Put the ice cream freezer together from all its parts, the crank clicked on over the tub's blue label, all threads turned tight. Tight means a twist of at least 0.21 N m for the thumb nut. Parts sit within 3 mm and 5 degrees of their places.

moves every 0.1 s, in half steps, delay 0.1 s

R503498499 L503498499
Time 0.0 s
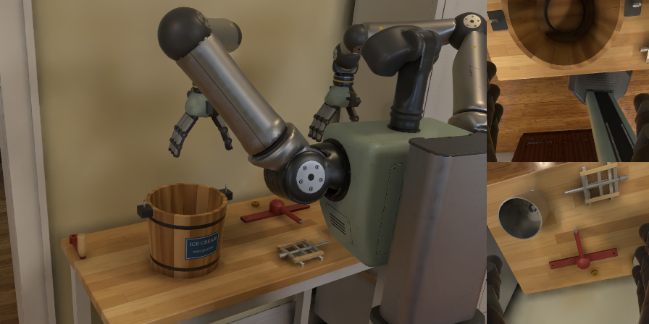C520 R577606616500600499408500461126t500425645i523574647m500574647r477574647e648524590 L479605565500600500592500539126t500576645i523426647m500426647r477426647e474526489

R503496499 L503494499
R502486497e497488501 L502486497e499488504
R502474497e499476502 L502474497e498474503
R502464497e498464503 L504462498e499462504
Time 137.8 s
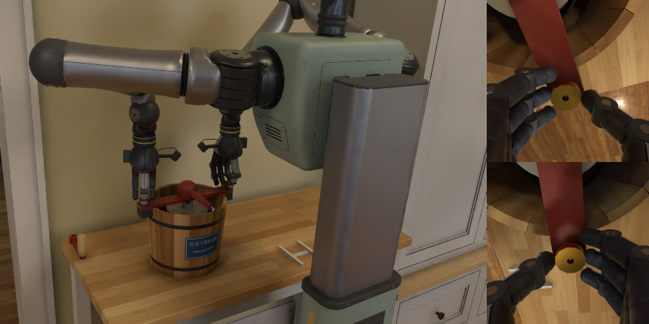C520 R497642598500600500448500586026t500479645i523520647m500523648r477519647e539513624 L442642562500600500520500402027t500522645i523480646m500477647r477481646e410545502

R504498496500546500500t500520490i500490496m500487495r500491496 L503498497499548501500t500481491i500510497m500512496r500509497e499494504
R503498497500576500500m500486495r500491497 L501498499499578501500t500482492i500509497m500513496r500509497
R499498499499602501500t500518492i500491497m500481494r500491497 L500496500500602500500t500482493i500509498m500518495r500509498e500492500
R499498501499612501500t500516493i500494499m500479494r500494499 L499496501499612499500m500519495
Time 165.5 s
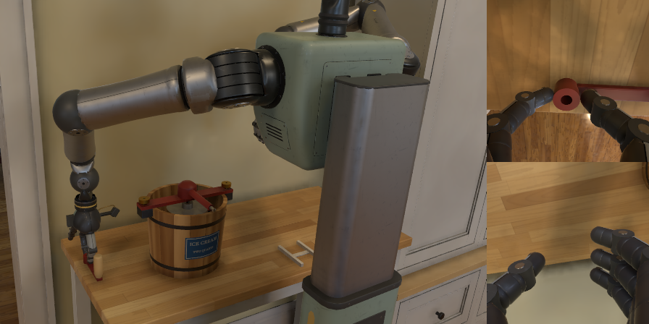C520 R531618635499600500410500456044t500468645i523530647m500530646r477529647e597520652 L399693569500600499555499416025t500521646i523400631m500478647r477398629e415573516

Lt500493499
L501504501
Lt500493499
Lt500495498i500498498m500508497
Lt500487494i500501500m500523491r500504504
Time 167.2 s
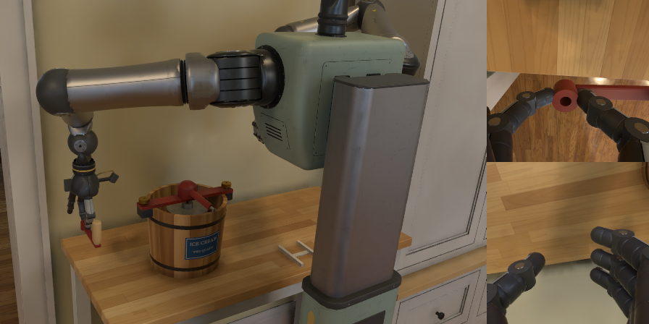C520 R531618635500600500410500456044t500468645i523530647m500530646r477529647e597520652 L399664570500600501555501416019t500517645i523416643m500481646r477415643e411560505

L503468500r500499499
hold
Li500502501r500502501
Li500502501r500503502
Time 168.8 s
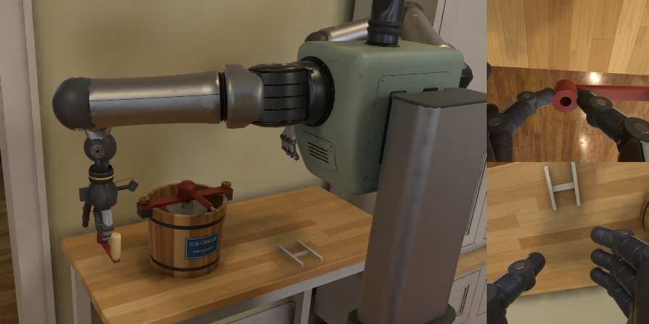C520 R552618602500600500410500455044t500468645i523530647m500530646r477529647e617520622 L421659537500600500555500416019t500517645i523423645m500481646r477422645e430557474

B452499500
R503500500 B462500500
B474500500
B488500500
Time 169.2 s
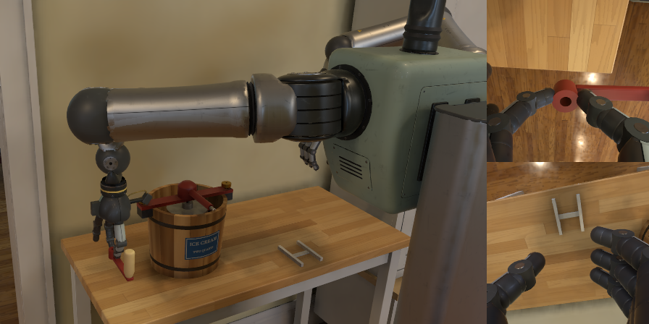C520 R563618585500600500410500455044t500468645i523530647m500530646r477529647e628520604 L432659520500600501555500416019t500517645i523423645m500481646r477422645e442557456

hold
hold
hold
hold
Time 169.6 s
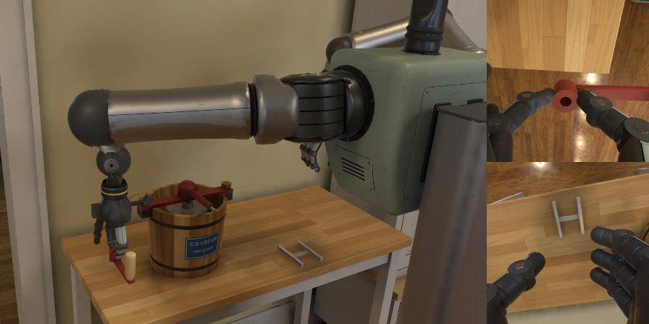C520 R563619585500600500410500455044t500468645i523530647m500530646r477529647e630520601 L431660520500600500555500416019t500517645i523423645m500481646r477422645e444558454

hold
hold
hold
hold
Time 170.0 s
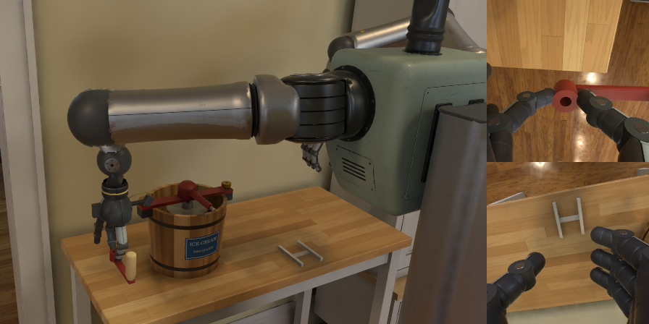C520 R564618584500600500410500455044t500468645i523530647m500530646r477529647e630520601 L432659519500600500555500416019t500517645i523423645m500481646r477422645e444557453

hold
L504486498505502494500
L508474497514506488500
L520468499525510482500
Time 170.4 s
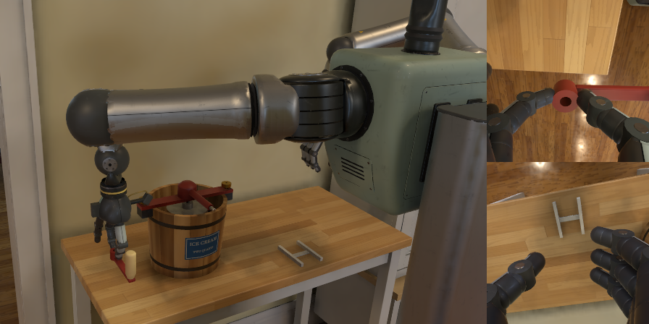C520 R563619585500600500410500455044t500468645i523530647m500530646r477529647e630520601 L432657520503600503554501416019t500517645i523423645m500481646r477422645e444557452

L533466503533514476500
L551466507544516473500
L566466512554518471500
L574468514564518475500
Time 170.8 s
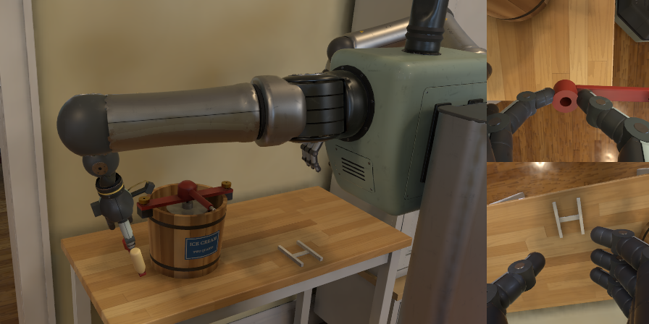C520 R563619584500600500410500455044t500468645i523530647m500530646r477529647e630520601 L441650521522593530545517413018t500517645i523423645m500481646r477422645e445555437

L577470514569516482500
L580472514569510493500
L583474517571504503500
L581476515566494515500
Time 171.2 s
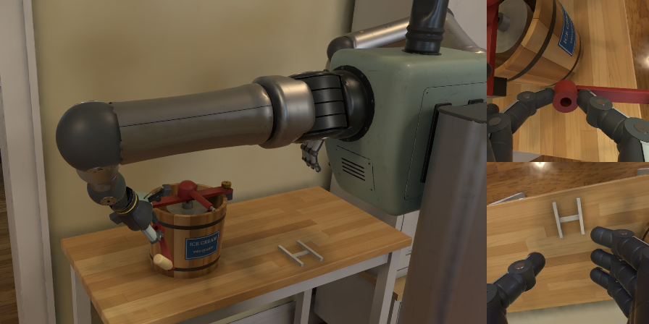C520 R564618584500600500410500455044t500468645i523530647m500530646r477529647e630520601 L457644526533566567539555426018t500517644i523423645m500481646r477422645e452554417

L583478517563484523500
L580480517553476528500
L578482515545468531500
L578484515538462533500
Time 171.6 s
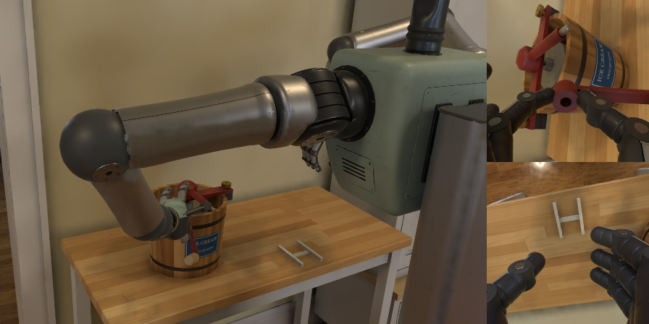C520 R564618584500600500410500455044t500468645i523530647m500530646r477529647e630520601 L473638530513536592531587462018t500517644i523423645m500481646r477422645e455555412

L576488516531458531500
L573494516524458530500
L560502512516462523500
L548508509511468518500e556636552
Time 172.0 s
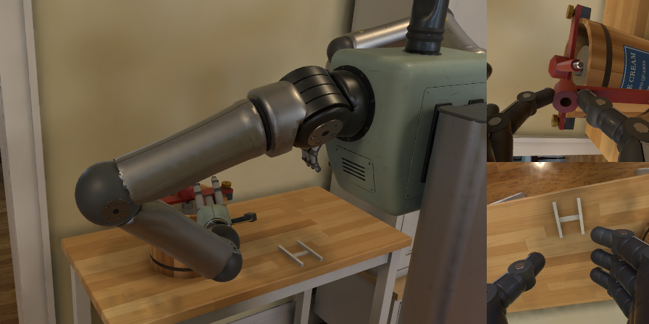C520 R563619584500600500410500455044t500468645i523530647m500530646r477529647e630520601 L487636533480515597517598488018t500517644i523423645m500481646r477422645e454579426

L546510510509470517500e579628521
L544512508509470517500e604622490
L533524506509468517500e624612476
L517536502506468517500e626594475
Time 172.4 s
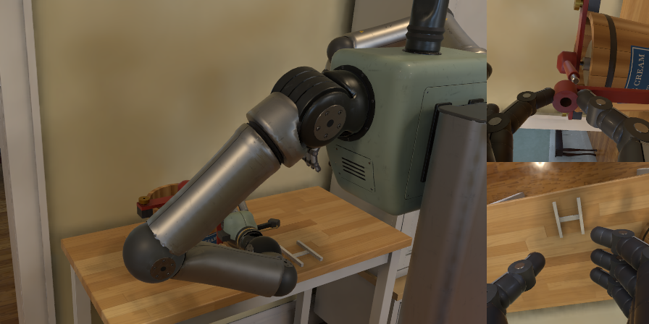C520 R564618584500600500410500455044t500468645i523530647m500530646r477529647e630520601 L495639535458505590506600497018t500517644i523423645m500481646r477422645e470606431

L506528500503478511500e587558485
hold
L500498500500498500500
hold
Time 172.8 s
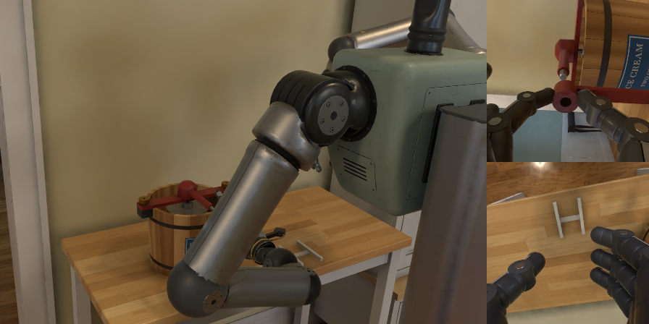C520 R564619584500600500410500455044t500468645i523530647m500530646r477529647e630520601 L496643535446500584499600500018t500517644i523423645m500481646r477422645e488619427

hold
hold
hold
L496494513497500497500e500498497
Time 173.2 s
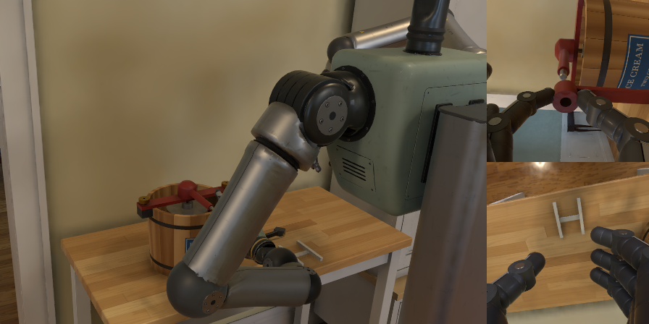C520 R564619584500600500410500455044t500468645i523530647m500530646r477529647e630520601 L496643535446500584500600500018t500517644i523423645m500481646r477422645e488619427

L488490527495500493500e501498496
L488492524e504500496
L493496513e505502494
L495496509e505502494
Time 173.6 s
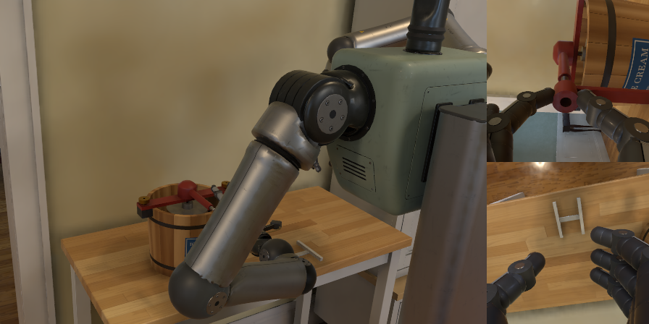C520 R564619585500600500410500455044t500468645i523530647m500530646r477529647e630520601 L494642540446504584503600498018t500517644i523423645m500481646r477422645e489619427

L496496507e505502494
L496498507e507502495
L496498507e507502495
L496498507e507502495
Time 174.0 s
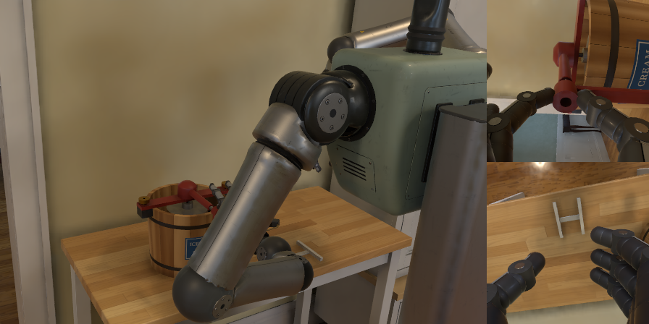C520 R564619584500600500410500455044t500468645i523530647m500530646r477529647e630520601 L492642542446503584503600498018t500517644i523423645m500481646r477422645e491620426

L496498507e506502497
Le501502499
hold
L500498500
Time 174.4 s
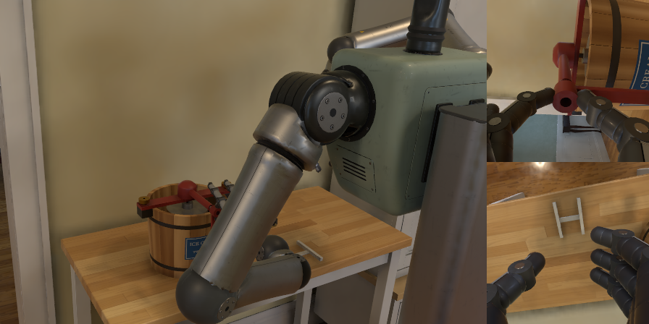C520 R564619584500600500410500455044t500468645i523530647m500530646r477529647e630520601 L492642543446504584503600498018t500517644i523423645m500481646r477422645e492620425

hold
hold
L499498504
L495498509
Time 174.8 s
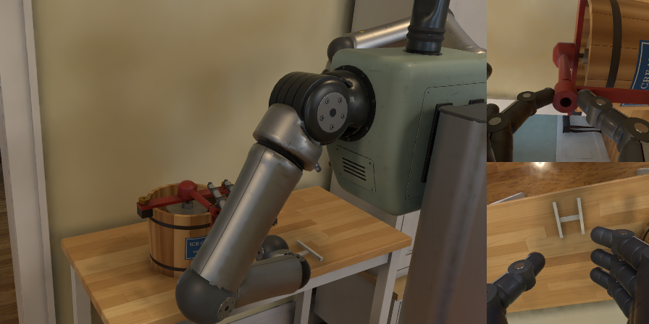C520 R564619584500600500410500455044t500468645i523530647m500530646r477529647e630520601 L491642543446503584503600498018t500517644i523423645m500481646r477422645e492620425

L493498513
L493498513
L493498513
L493496513
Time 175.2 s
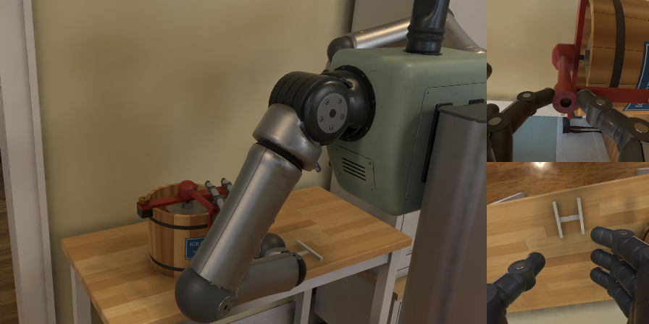C520 R564618584500600500410500455044t500468645i523530647m500530646r477529647e630520601 L490642546446504584503600498018t500517644i523423645m500481646r477422645e492621427

hold
hold
hold
L496496504
